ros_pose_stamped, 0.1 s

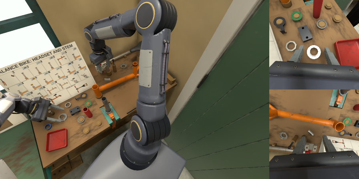R 471 -350 961, 0 0 -100, 4 100 0, 51. L 524 -14 821, -45 -42 -79, -68 73 0, 61. Base. Camera 17 -57 1512, 34 -43 -84, -78 -62 0
right_pose: {position: {x: 0.4707, y: -0.3503, z: 0.9607}, orientation: {x: 0.020, y: 1.000, z: 0.001, w: 0.002}}
right_gripper: {position: 0.0506}
left_pose: {position: {x: 0.5239, y: -0.0137, z: 0.8214}, orientation: {x: 0.345, y: -0.880, z: 0.118, w: 0.304}}
left_gripper: {position: 0.0610}
base: {forward: 0.0000, left: 0.0000, turn_left: 0.000}

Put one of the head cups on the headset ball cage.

right_pose: {position: {x: 0.4707, y: -0.3503, z: 0.9607}, orientation: {x: 0.020, y: 1.000, z: 0.001, w: 0.001}}
left_pose: {position: {x: 0.5232, y: -0.0130, z: 0.8047}, orientation: {x: 0.346, y: -0.880, z: 0.118, w: 0.303}}
base: {forward: -0.0001, left: 0.0001, turn_left: 0.000}
